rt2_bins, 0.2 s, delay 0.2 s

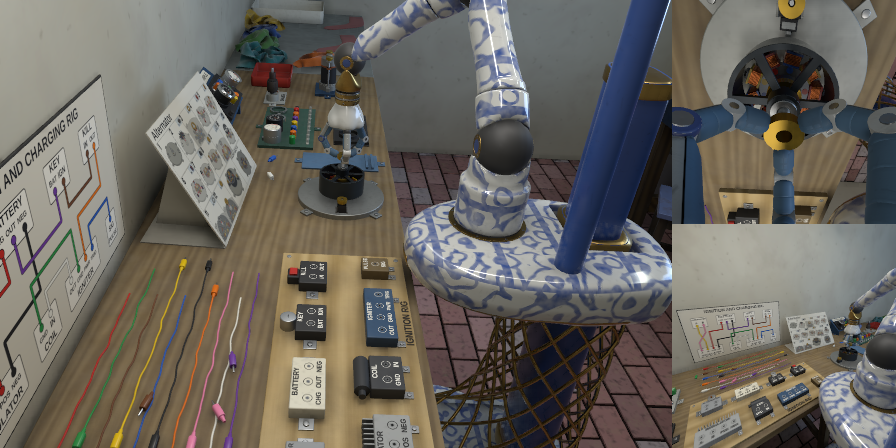R 355 -299 113, 0 0 -100, -90 43 0, 26, tips 0 -21 131, 18 11 131, -19 11 132. Base. Camera 414 1062 743, -3 -86 -52, -100 0 5

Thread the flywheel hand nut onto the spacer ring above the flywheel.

0 128 128 125 128 128 128 234 128 128 128 128 128 128 128 128 128 128 128 128
